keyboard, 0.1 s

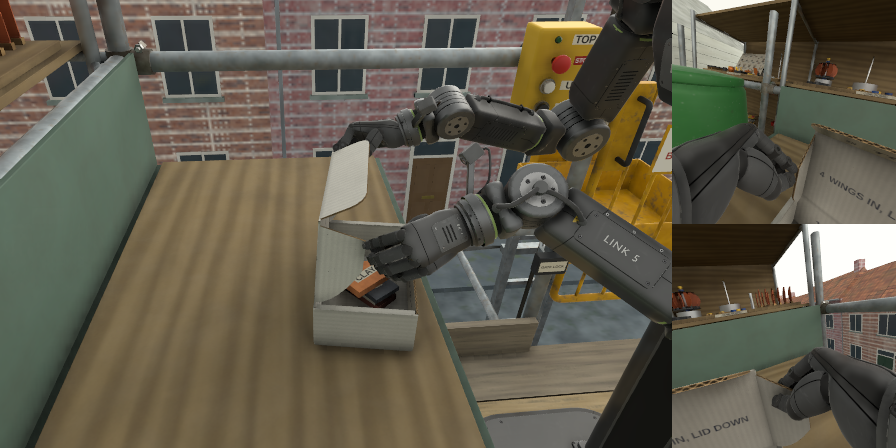R 17 364 725, -57 59 -57, -78 -17 60, 0, tips 13 35 104, 17 45 106, 3 46 103, -10 44 102, -24 44 92. L 54 365 492, -70 59 39, 59 17 79, 0, tips 11 -34 103, 19 -42 106, 3 -43 105, -11 -41 102, -24 -42 92. Base. Camera 559, 1 56 83, 100 -1 0

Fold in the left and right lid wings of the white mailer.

L> d5 f2 s5 k1 e2 z21 thumb 0 2 0 index 0 -2 -1 middle 0 -2 0 ring 0 -4 0 little 1 -1 -1
